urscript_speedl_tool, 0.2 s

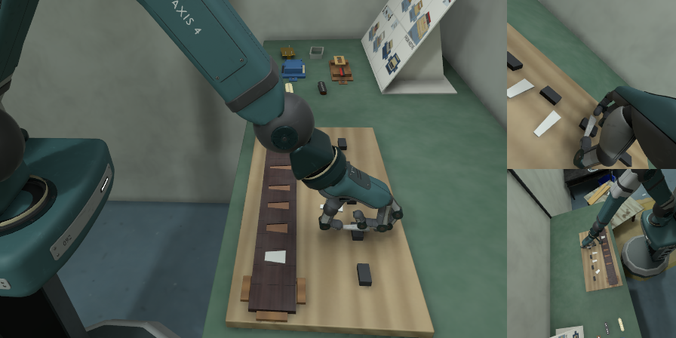R 140 450 450, 0 100 4, 100 0 -9, 28, tips 16 17 107, 16 77 108, 6 44 74. Base. Camera 470, -3 58 81, 100 5 0

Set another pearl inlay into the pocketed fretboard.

speedl(in_tool([0.000, 0.000, 0.000, 0.00, 0.00, 0.00]), a=5)
rq_move(195)
set_thumb([0.008, 0.026, 0.000])
set_index([0.007, -0.025, 0.000])
set_middle([0.000, 0.000, 0.000])
set_base([0.000, 0.000, 0.00])
